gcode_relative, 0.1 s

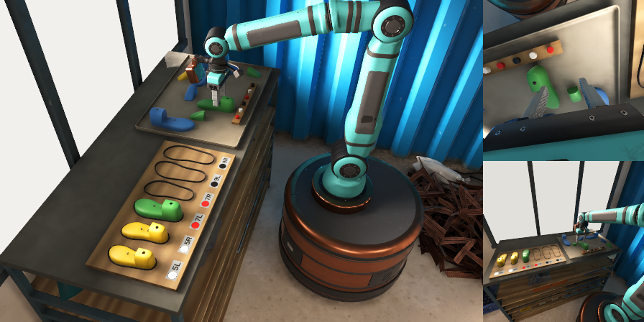R 569 117 106, 0 1 -100, -1 100 1, 61. Camera 61 1299 1025, 24 -68 -70, -94 -34 1

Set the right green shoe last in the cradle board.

G91 G1 X0.6 Y-12.8 Z-6.2
